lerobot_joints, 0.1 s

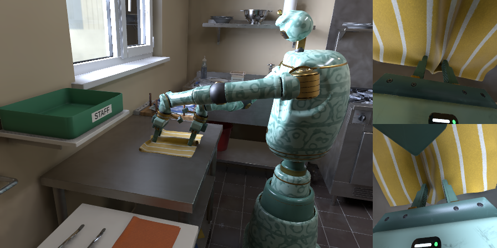R joints 56 -20 -56 58 54 -112 94, 507 131 887, 29 1 -96, 1 -100 0, 38. L joints 87 6 -106 35 108 -68 -129, 685 140 886, 29 0 -96, -1 100 -1, 37. Torso joints 346. Base. Camera 239 1309 1413, 23 -91 -34, -97 -25 3
{"right_j1.pos": 56.3, "right_j2.pos": -20.3, "right_j3.pos": -56.4, "right_j4.pos": 57.8, "right_j5.pos": 53.8, "right_j6.pos": -112.3, "right_j7.pos": 94.3, "right_grip.pos": 35, "left_j1.pos": 87.1, "left_j2.pos": 6.2, "left_j3.pos": -105.8, "left_j4.pos": 34.5, "left_j5.pos": 108.3, "left_j6.pos": -68.2, "left_j7.pos": -128.7, "left_grip.pos": 33, "t1.pos": 345.7, "forward.pos": 0.0, "left.pos": 0.0, "turn_left.pos": 0.0}

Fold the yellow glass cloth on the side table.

{"right_j1.pos": 56.3, "right_j2.pos": -20.3, "right_j3.pos": -56.7, "right_j4.pos": 57.4, "right_j5.pos": 53.5, "right_j6.pos": -111.6, "right_j7.pos": 94.1, "right_grip.pos": 27, "left_j1.pos": 86.8, "left_j2.pos": 6.1, "left_j3.pos": -105.9, "left_j4.pos": 34.3, "left_j5.pos": 108.0, "left_j6.pos": -67.9, "left_j7.pos": -128.7, "left_grip.pos": 26, "t1.pos": 345.3, "forward.pos": 0.0, "left.pos": 0.0, "turn_left.pos": 0.0}
